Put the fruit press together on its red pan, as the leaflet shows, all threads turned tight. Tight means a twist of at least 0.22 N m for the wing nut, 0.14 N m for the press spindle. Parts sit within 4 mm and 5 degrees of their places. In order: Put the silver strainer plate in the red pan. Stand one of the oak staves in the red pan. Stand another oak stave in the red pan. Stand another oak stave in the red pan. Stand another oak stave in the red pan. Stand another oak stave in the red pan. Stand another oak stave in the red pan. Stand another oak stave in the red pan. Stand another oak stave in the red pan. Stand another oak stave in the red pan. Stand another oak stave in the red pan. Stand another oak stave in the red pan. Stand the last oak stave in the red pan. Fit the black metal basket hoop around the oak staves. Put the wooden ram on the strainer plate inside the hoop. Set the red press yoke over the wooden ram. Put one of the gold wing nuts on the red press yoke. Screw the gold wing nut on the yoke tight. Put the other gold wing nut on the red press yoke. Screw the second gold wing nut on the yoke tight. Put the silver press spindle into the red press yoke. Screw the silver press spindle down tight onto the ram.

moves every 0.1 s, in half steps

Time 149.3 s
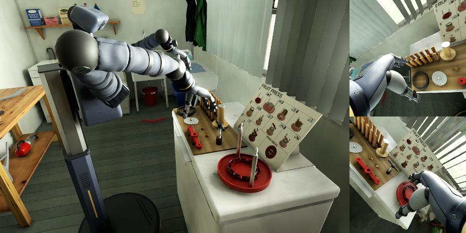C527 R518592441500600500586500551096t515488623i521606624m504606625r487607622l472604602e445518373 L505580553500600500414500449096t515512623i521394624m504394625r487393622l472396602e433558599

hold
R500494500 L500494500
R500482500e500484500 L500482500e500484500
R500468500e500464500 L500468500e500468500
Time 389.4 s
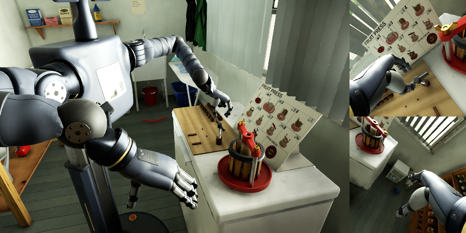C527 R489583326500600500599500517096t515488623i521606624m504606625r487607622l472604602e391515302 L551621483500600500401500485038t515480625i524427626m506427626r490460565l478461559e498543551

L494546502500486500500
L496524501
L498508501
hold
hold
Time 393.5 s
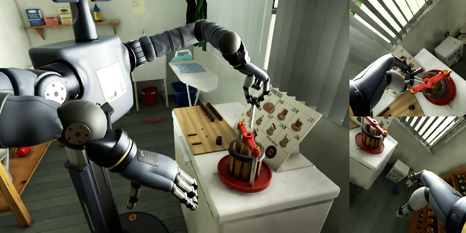C527 R490583325500600500599500517096t515488623i521606624m504606625r487607622l472604602e391515302 L568576426499600500400499498016t515470624i524440625m507438625r490458556l478458551e529524506

L499504503499500498500
hold
hold
hold
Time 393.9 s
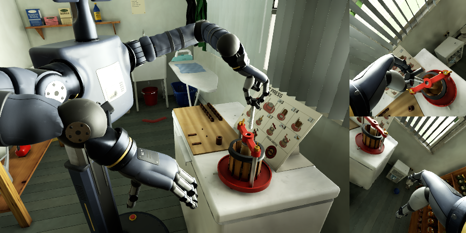C527 R490583326500600500599500517096t515488623i521606624m504606625r487607622l472604602e391515302 L568577426500600500400500498016t515470624i524440625m507438625r490458556l478458551e529524506

hold
L499500498t503479493r500499500
L497504497500498500500
L494506496
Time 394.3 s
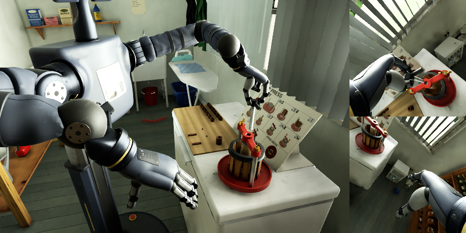C527 R490583326500600500599500517096t515488623i521606624m504606625r487607622l472604602e391515302 L568577426500600500400500497016t516470624i524440625m507438625r490457556l478458551e529524505

L494506494500498500500
L494504494500496500500
L494504494
L494506494501498502500
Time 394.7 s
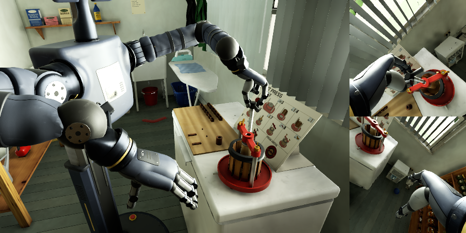C527 R490583326500600500599500517096t515488623i521606624m504606625r487607622l472604602e391515302 L567579424500600500400500495016t516470624i524440625m507438625r490457556l478458551e530525504

L495508498
L498508501500498500500
L500510500
L500510500
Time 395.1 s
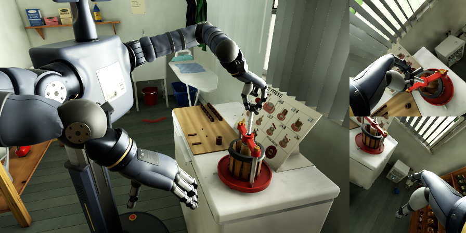C527 R490583326500600500599500517096t515488623i521606624m504606625r487607622l472604602e391515302 L566581424499600500400499494016t516470624i524440625m507438625r490457556l478458551e530526503

L498508501
L498508501
L498508501
L500510500
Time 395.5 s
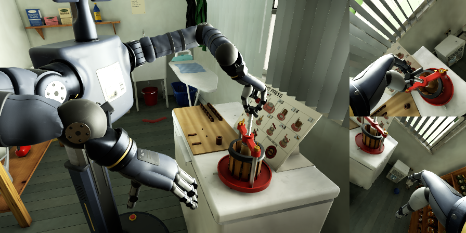C527 R490583326500600500599500517096t515488623i521606624m504606625r487607622l472604602e391515302 L566584424499600500400499494016t516470624i524440625m507438625r490457556l478458551e530527503

L500508500
L500498500
L499498498
hold
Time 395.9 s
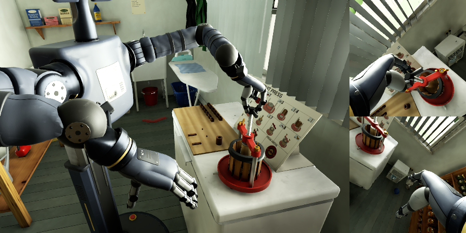C527 R490583326500600500599500517096t515488623i521606624m504606625r487607622l472604602e391515302 L566584424499600500400499494015t515470624i524440625m507438625r490457556l478458551e530527503

hold
hold
hold
L499498496500522500500
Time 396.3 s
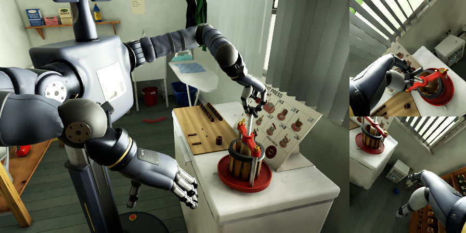C527 R490583326500600500599500517096t515488623i521606624m504606625r487607622l472604602e391515302 L566584424499600500400499494015t515470624i524440625m507438625r490457556l478458551e530527503

L499498496500544500500
L499498498500550500500
L499498496500548500500
L499498496499530498500
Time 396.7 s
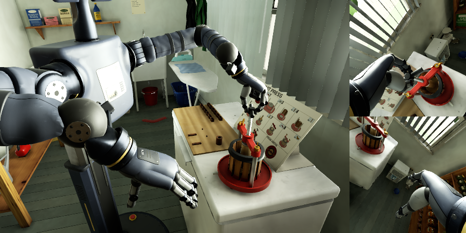C527 R490582326500600500599500517096t515488623i521606624m504606625r487607622l472604602e391515302 L566584424499600501404499528015t516470625i524440625m507438625r490457556l478458551e528529510

hold
hold
L499500496498508501500t502484495i498507498m499508497
L499500496498516501500t501494498i499502499m500503499e495496510
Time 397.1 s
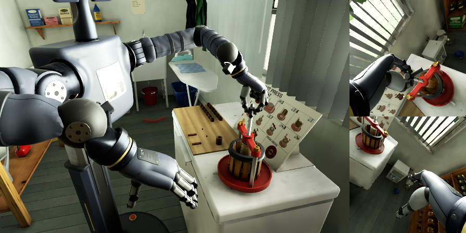C527 R490582326500600500599500517096t515488623i521606624m504606625r487607622l472604602e391515302 L566584424500600501406500535016t515470625i524440625m506438625r490457556l478458551e528530512

L499498498500518500500t500501500i500499500m500499500
L499498498499516498500t500502500i501498500m501498500
L497496499495510491500t500503500i500497500m500497500
L496494501492502482500t500503500i500495500m500496500
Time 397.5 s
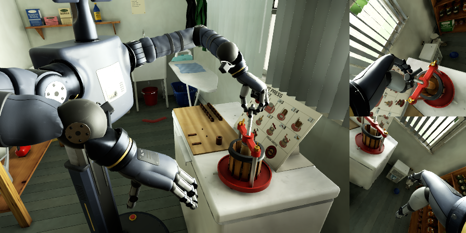C527 R490583325500600500599500517096t515488623i521606624m504606625r487607622l472604602e391515302 L566584424503600499411503545021t515473625i524438625m507436625r490457556l478458551e527530515

L498492507488500477500t500511500i500487500m500489500r500502503l501502502
L503492514485500475500t500516500i500482500m500483500r500503504l500501503
L514494523487500479500t500513500i500485500r500501505l501502506
L532496525490500484500r500500503l500501504
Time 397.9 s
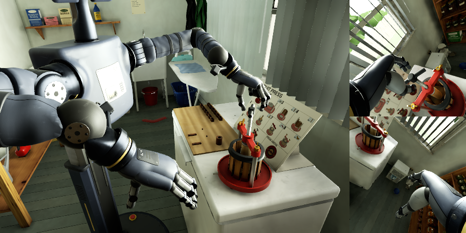C527 R489583326500600500599500517096t515488623i521606624m504606625r487607622l472604602e391515302 L568582426520597489413523544052t515487625i524421625m507420626r490460560l478460554e524533522

L556498510495500491500r500500502
L571502486r500500502l500500502e513498477
L555502452r500500502e527492444
L525502426t499497500r500500502e532496428
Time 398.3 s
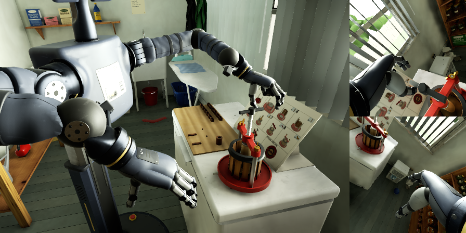C527 R489582326500600500599500517096t515488623i521606624m504606625r487607622l472604602e391515302 L580582423524596487414527543059t515492625i524418625m507418626r490459563l478460558e526534518

L481502426t500496500r500500502l501500502e524498441
L443502443t501496500r500500502e515496457
L423502486
L424500530r500501501
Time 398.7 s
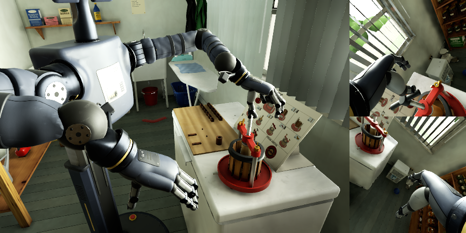C527 R490583325500600500599500517096t515488623i521606624m504606625r487607622l472604602e391515302 L571582412524596488414527544053t514486625i524418625m507418626r490459565l479461559e529533510

L455502566t502502500
L494504582t501503499
L538504569
L569504540t499503499e487498523
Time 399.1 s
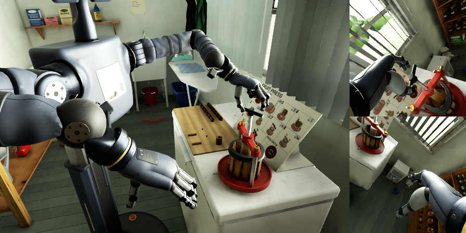C527 R489582326500600500599500517096t515488623i521606624m504606625r487607622l472604602e391515302 L567583425524596487414528543054t517487624i524418625m507418626r490460566l479461560e523535523

L576504495t498502500e510490480
L566502452t498500500
L530502426
L487502420t499497501
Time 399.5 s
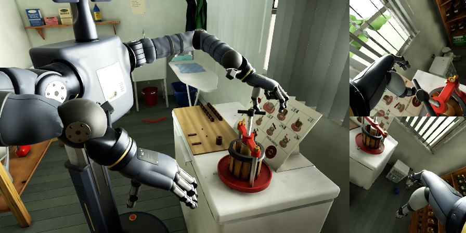C527 R490583326500600500599500517096t515488623i521606624m504606625r487607622l472604602e391515302 L581583422524596487414527543059t514491624i524418625m507418626r490460566l479461560e527534514

L447500444t501497501
L423500478e503496490
L426502523e490498527
L447502560t502501500e476500561
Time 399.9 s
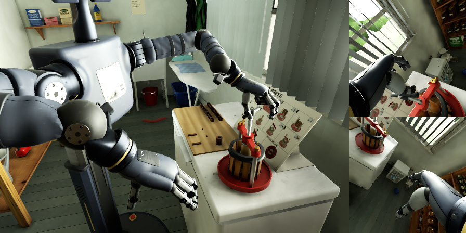C527 R489583325500600500599500517096t515488623i521606624m504606625r487607622l472604602e391515302 L568584414524596487414527544054t514487625i524418625m507418626r490460566l479461560e528534512

L488504578
L530504574t501502500
L564504544t499502500
L580502505t498502500
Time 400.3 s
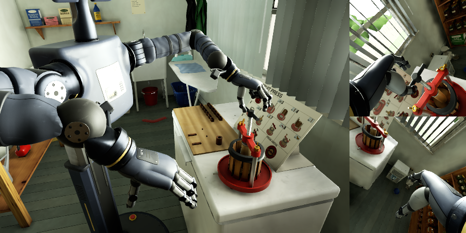C527 R489582326500600500599500517096t515488623i521606624m504606625r487607622l472604602e391515302 L569584428524596487414527543055t517488625i524418625m507418626r490460566l479461560e523535524

L567502460e524494454
L539502430t498499500e533494430
L494502422t499497500e528496433
L452502434
